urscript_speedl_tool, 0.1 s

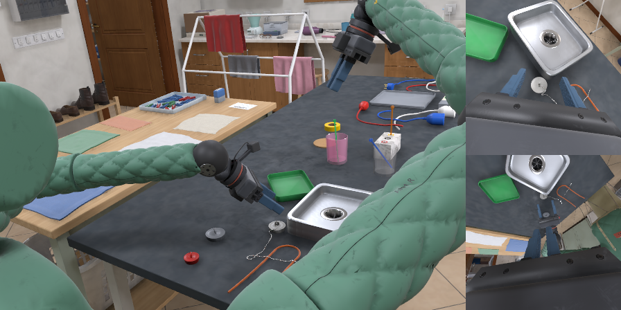R 212 282 1045, -50 86 -7, 14 0 -99, 13. L 49 561 1010, 70 71 13, 18 0 -98, 69. Camera 646, -4 39 92, 99 10 0

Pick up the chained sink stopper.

speedl(in_tool([0.000, 0.000, 0.000, 0.00, 0.00, 0.00]), a=5) # right
rq_move(226) # right
speedl(in_tool([-0.072, 0.000, 0.076, 0.00, 0.00, 0.00]), a=5) # left
rq_move(95) # left
